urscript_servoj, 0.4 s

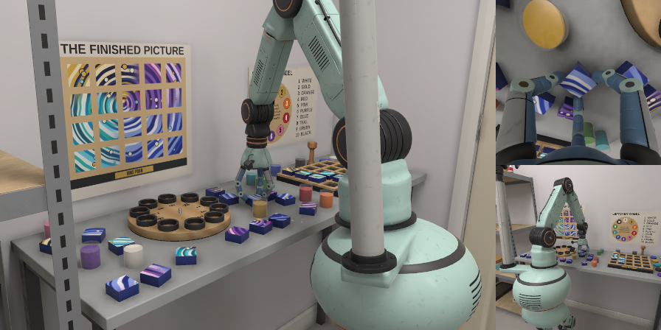R joints 26 25 121 7 28 -18, 353 -185 881, -1 0 -100, 97 -25 -1, 49, tips 0 -33 146, 28 16 146, -28 16 146. Torso joints 279. Base. Camera -272 890 1297, 50 -83 -25, -85 -52 2
servoj([0.4596, 0.4397, 2.1063, 0.1256, 0.4900, -0.3186])
rq_move(167)
set_thumb([0.000, -0.033, 0.146])
set_index([0.028, 0.016, 0.146])
set_middle([-0.028, 0.016, 0.146])
set_torso([0.279])
set_base([0.000, 0.000, 0.0000])

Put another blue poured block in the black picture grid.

servoj([0.5439, 0.3631, 2.0665, 0.1168, 0.6107, -0.5522])
rq_move(194)
set_thumb([0.000, -0.029, 0.145])
set_index([0.022, 0.013, 0.145])
set_middle([-0.022, 0.013, 0.145])
